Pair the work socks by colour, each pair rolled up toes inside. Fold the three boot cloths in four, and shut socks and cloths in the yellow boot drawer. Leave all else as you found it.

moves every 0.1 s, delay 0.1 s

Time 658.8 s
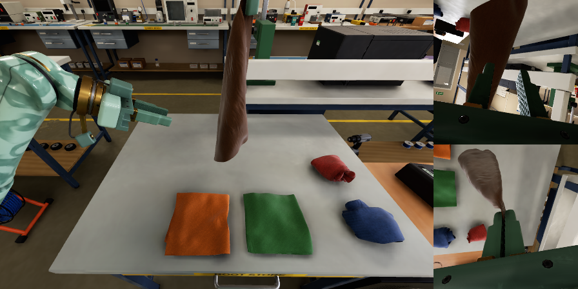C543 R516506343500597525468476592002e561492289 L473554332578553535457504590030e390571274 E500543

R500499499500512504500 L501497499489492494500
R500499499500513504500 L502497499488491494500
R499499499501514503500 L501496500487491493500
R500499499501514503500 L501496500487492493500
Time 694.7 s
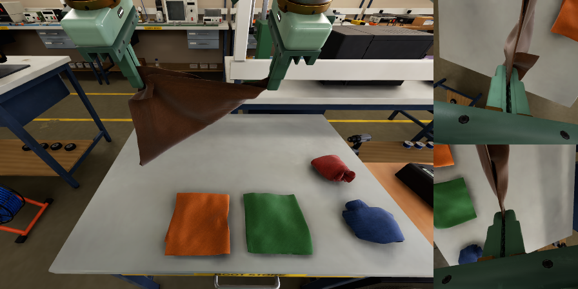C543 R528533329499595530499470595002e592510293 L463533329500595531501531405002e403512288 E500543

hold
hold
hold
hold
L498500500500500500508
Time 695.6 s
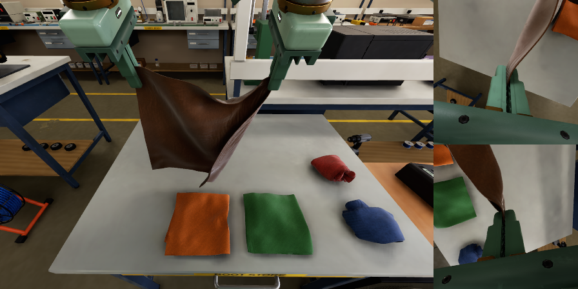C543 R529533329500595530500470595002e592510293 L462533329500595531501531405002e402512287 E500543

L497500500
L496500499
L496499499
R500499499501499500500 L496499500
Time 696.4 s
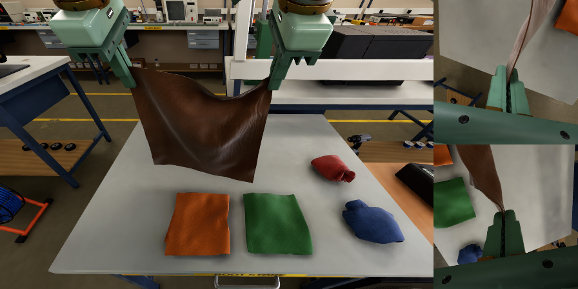C543 R528533329500595531499469595002e592510293 L459533329500595531500531405002e400513286 E500543

hold
hold
hold
hold
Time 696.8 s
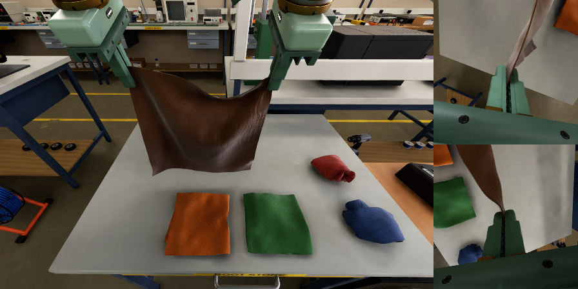C543 R528533329500595531499469595002e592510293 L459533329500595531501531405002e400513286 E500543

hold
hold
hold
hold
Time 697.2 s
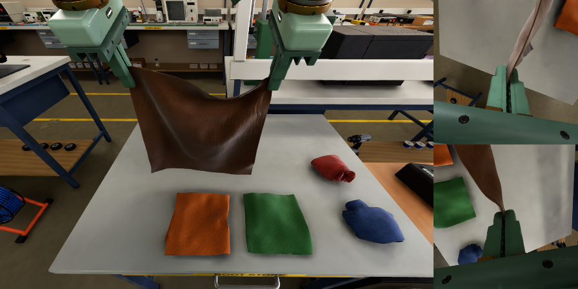C543 R528533329500595531499469595002e592510293 L459533329500595531501531405002e400513286 E500543

hold
hold
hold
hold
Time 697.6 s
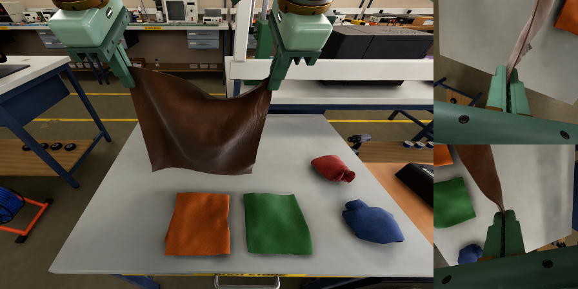C543 R528533329500595531499469595002e592510293 L459533329500595531501531405002e400513286 E500543

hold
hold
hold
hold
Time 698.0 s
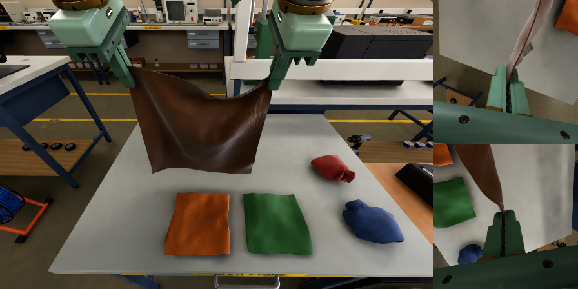C543 R528533329500595531499469595002e592510293 L459533329500595531501531405002e400513286 E500543

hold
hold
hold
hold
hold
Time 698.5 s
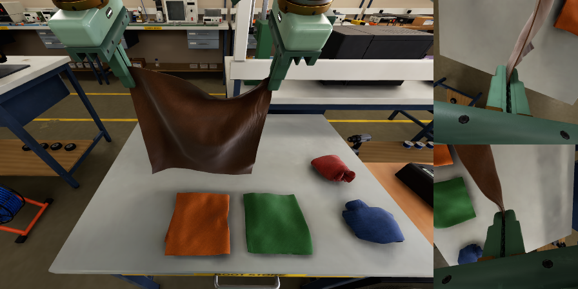C543 R528533329500595531499469595002e592510293 L459533329500595531501531405002e400513286 E500543

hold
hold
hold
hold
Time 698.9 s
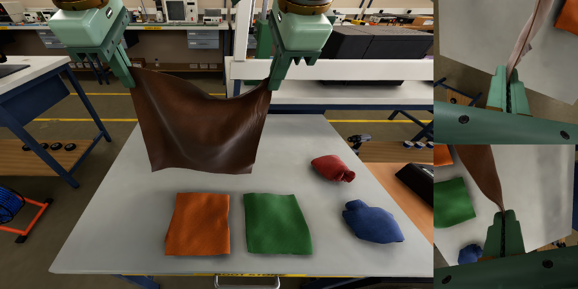C543 R528533329500595531499469595002e592510293 L459533329500595531501531405002e400513286 E500543

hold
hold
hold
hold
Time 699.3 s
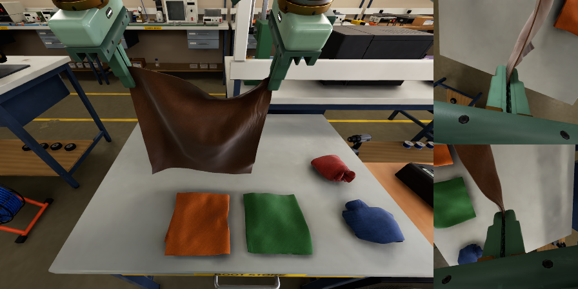C543 R528533329500595531499469595002e592510293 L459533329500595531501531405002e400513286 E500543

L499499499501500500490
R501499500
R502499499 L499500500
R502500499 L499501500
R503500499
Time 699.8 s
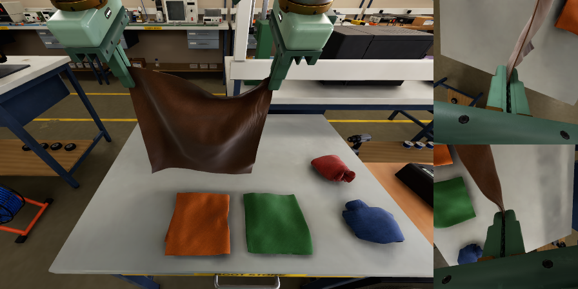C543 R529533329500595531499469595002e592510293 L459533329500595531501531405002e400513286 E500543

R503499499 L499500499
R504499499 L498500499
R504499500 L498501499
R503500500
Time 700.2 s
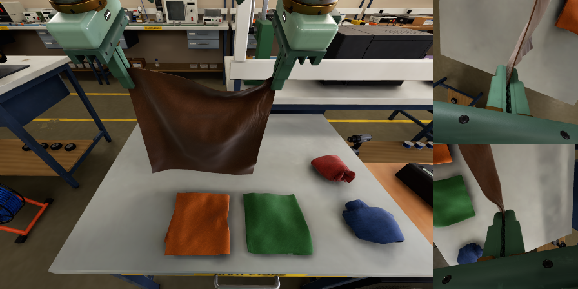C543 R531533329500595531499469595002e594510292 L458534329500595531501531405002e399513286 E500543

R503500499 L499500499
R504500499 L498500499
R504499499 L498501499
R503499499
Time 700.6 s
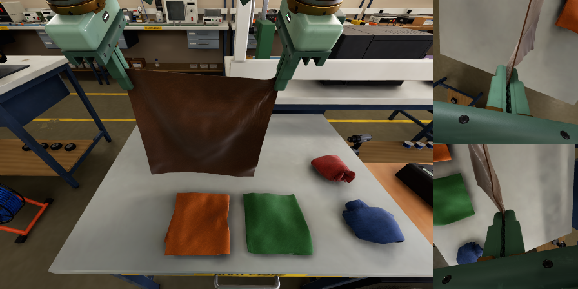C543 R532533329500595531499469595002e595511292 L458534329500595531501531405002e398514286 E500543

R503499500 L499500499
R504500500 L498500499
R504500499 L497501499
R499499499 L500499500
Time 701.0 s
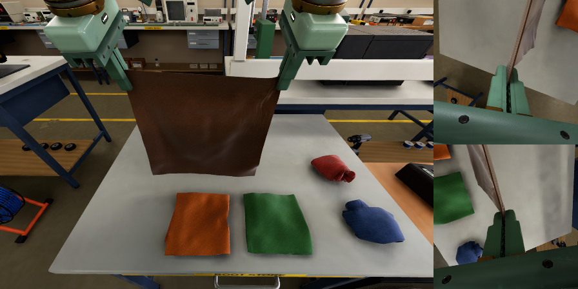C543 R533533329499595531499469595002e596511291 L457535329500595531501531405002e398514285 E500543

L501498500
hold
hold
hold
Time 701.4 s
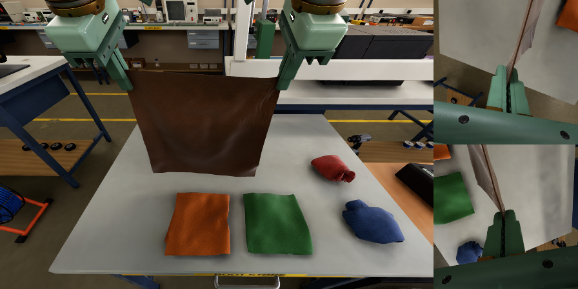C543 R533533329500595531499469595002e595511291 L458535329500595531501531405002e398514286 E500543

hold
hold
hold
hold
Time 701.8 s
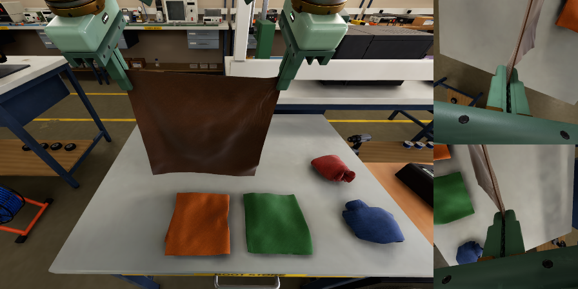C543 R533533329500595531499469595002e595511291 L458535329500595531501531405002e398514286 E500543

hold
hold
hold
hold
hold
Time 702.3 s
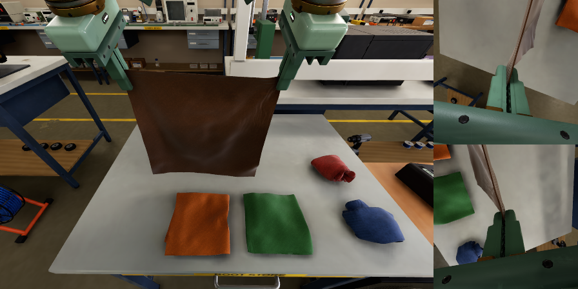C543 R533533329500595531499469595002e595511291 L458535329500595531501531405002e398514286 E500543

hold
hold
hold
hold
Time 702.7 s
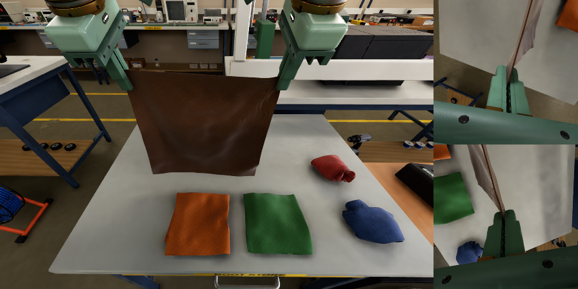C543 R533533329500595531499469595002e595511291 L458535329500595531501531405002e398514286 E500543

hold
R500504502 L500504502
R500508505 L500509506
R499512510 L500514511
R499513513 L500517515
